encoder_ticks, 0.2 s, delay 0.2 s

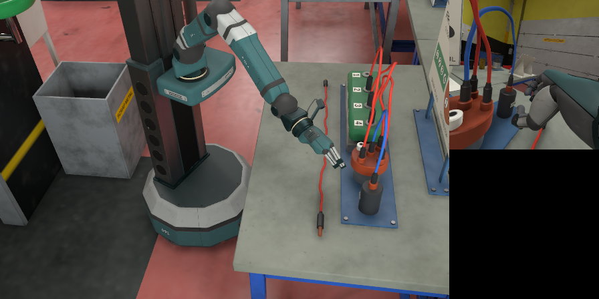R joints 21 42 83 -16 34, 801 -245 116, 67 10 -74, 58 -69 43, 16, tips 17 25 106, 17 69 107, 7 43 74. Torso joints 472. Base. Camera 1135 -1141 1029, -48 57 -67, 81 58 -8
2282,2521,2995,1872,2430,16,17,25,106,17,69,107,7,43,74,472,0,0,2048

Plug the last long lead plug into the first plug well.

2291,2536,2940,1951,2237,16,18,26,106,17,68,107,7,43,74,472,0,0,2048
